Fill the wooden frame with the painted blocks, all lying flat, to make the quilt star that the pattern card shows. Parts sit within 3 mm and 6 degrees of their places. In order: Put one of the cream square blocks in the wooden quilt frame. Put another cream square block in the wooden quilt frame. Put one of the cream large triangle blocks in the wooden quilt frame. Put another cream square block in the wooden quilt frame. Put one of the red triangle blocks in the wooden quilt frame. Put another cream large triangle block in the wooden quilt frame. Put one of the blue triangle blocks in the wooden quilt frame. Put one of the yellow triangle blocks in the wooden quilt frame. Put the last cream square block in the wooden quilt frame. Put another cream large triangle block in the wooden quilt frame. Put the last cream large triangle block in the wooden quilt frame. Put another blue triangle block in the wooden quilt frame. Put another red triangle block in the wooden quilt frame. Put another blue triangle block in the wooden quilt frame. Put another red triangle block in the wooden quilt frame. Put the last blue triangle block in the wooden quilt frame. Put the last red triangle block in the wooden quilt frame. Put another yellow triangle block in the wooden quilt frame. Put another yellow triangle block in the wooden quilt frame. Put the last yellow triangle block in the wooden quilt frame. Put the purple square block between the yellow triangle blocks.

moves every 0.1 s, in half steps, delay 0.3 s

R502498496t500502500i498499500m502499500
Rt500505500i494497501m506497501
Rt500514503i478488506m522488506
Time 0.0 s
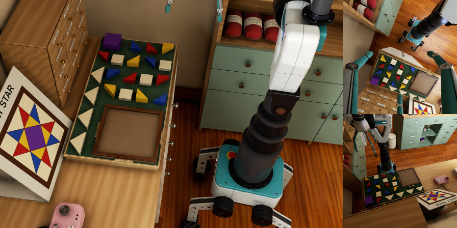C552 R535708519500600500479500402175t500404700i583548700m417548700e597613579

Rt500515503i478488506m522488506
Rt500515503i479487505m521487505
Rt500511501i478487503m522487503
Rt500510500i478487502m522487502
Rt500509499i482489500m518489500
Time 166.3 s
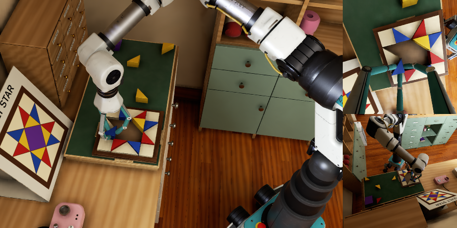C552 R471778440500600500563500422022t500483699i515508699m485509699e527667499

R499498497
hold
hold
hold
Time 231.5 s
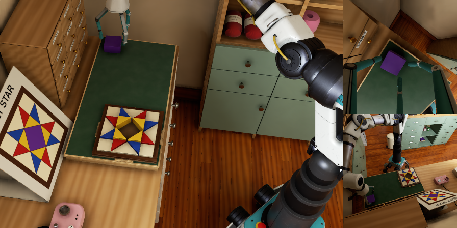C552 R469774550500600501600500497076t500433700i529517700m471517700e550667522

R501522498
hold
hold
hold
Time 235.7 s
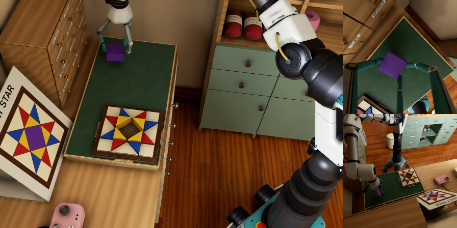C552 R474769524500600500599500515060t500440700i521513700m478512700e555652519

R533486370498474499500
R533484370498472499500
R532484371498472499500
R531488369497474501500
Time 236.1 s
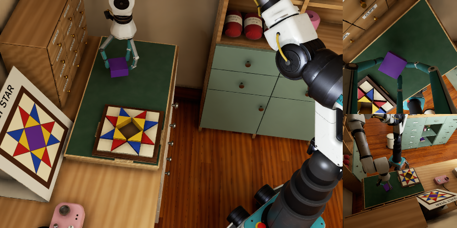C552 R478767504500600501596500529060t500440700i521513700m478512700e555647516

R530492370497474501500
R530496370499474502500
R531496369500474500500
R531496369498474499500
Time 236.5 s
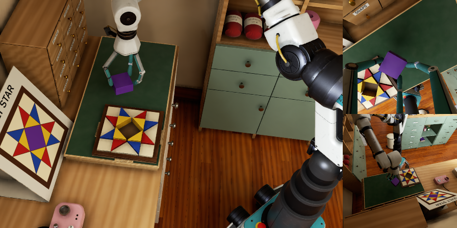C552 R483766483500600500590500543060t500440700i521513700m478512700e553644512

R531498373498474499500
R527510391498478499500
R522522415498482499500
R517522446
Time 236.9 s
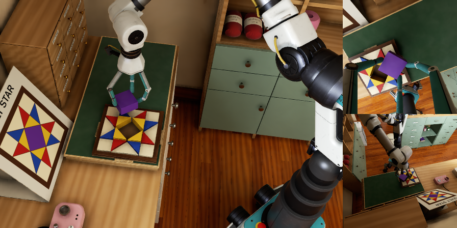C552 R486765466500600501584500554060t500440700i521513700m478512700e549644509

hold
R505502489499498502500
hold
hold
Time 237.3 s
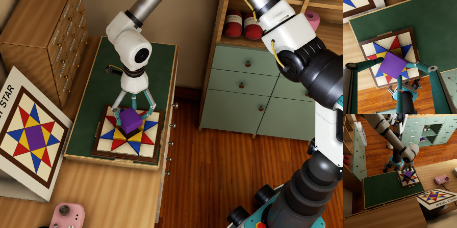C552 R490769450501600500578499563060t500440700i521513700m478512700e542646504

hold
R503502499500498500500
R500510500
R500522500
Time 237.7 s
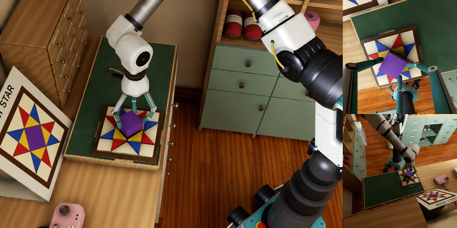C552 R490769449500600500578500563060t500440700i521513700m478512700e542646504

R500530500
R503530499
R503526499
R503518499
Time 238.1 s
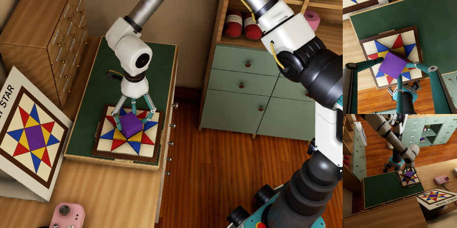C552 R489772449500600500577500564060t500440700i521513700m478512700e540648504

R503510499
hold
hold
hold
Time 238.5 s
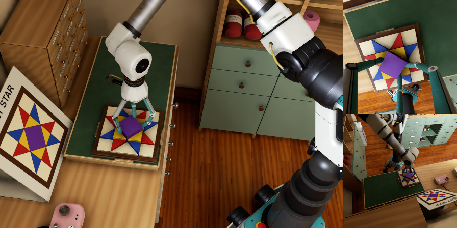C552 R489776449500600500577500564060t500440700i521513700m478512700e538650503

Rt500503500i500500499m501500500
Rt500501500i499500500m501500500
Rt500499500i501500500m499500500
Rt500498500i502500500m498500500
Rt500498500m497500500
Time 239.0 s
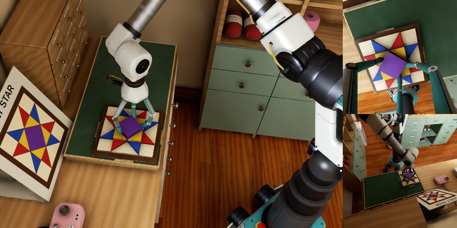C552 R489776449500600500577500564061t500440699i522513700m478512700e538650503

Rt500498500i503501500m497501500
Rt500495500i506503500m493503500
Rt500490500i515508500m485509500
Rt500485500i523513500m477514500
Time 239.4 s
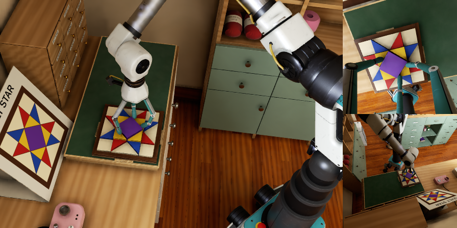C552 R490776449500600500577500564064t500438699i523514700m477513700e538650503

Rt500483500i528516500m473516500
Rt500490500
Rt500497500
Rt500503500i503502499
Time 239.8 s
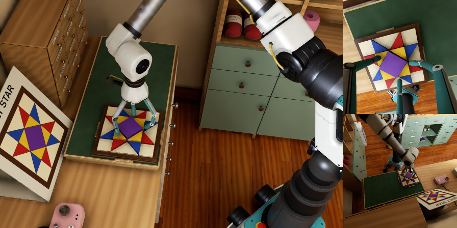C552 R490776449500600500577500564093t500428700i537521700m462522700e538650503

Rt500504500
Rt500504500
Rt500504500
Rt500504500
Rt500505500
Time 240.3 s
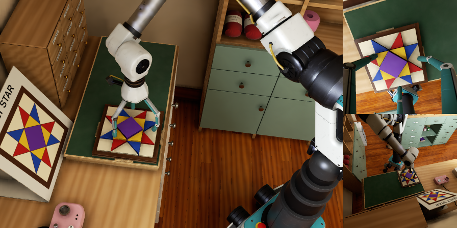C552 R489776449500600500577500564126t500423700i557533699m444533700e538650503

Rt500505500
Rt500505500
Rt500504500
Rt500504500
Rt500504500
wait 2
R503496499
R503494499
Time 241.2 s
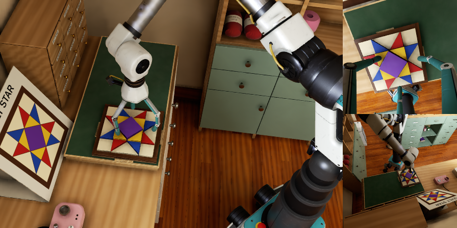C552 R490776449500600500577500564118t500434700i557533699m444533700e538650503

R503486499
R503478499
R504468497
R504454495
R507428490
R509402485
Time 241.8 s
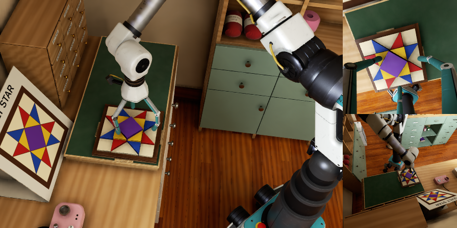C552 R489775449500600500577500564118t500434700i557533699m444533700e539650503

R511384481
R512380479
R511394481
R509416485
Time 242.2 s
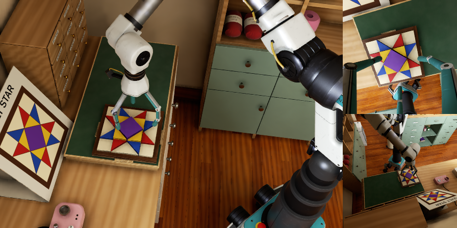C552 R490766448500600500577500564118t500434700i557533699m444533700e542645504

R507446490
hold
R503488499
hold
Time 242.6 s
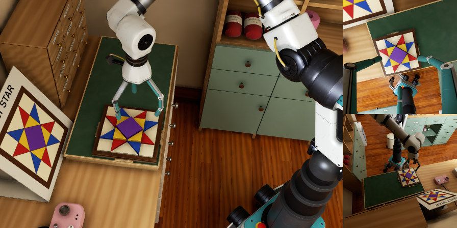C552 R491748445500600500577500564118t500434700i557533699m443533700e549637503

hold
hold
hold
hold
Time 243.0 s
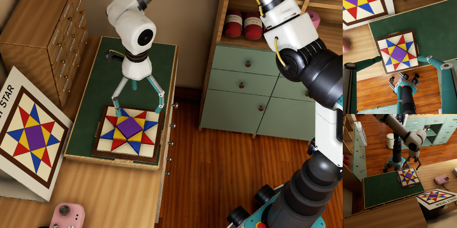C552 R491746445500600500577500564118t500434700i557533699m443533700e549637503

hold
hold
hold
hold
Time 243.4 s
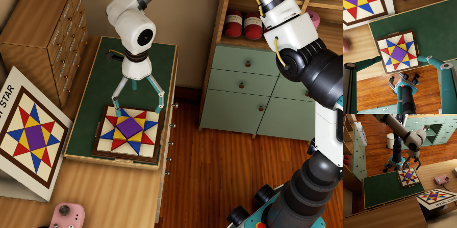C552 R491746445500600500577500564118t500434700i557533699m443533700e549637503

hold
hold
hold
hold
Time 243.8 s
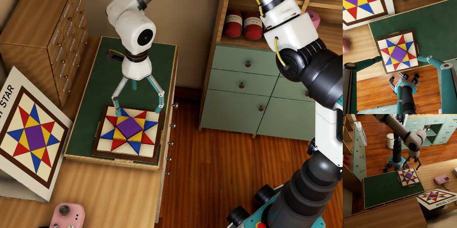C552 R491746445500600500577500564118t500434700i557533699m443533700e549637503

done
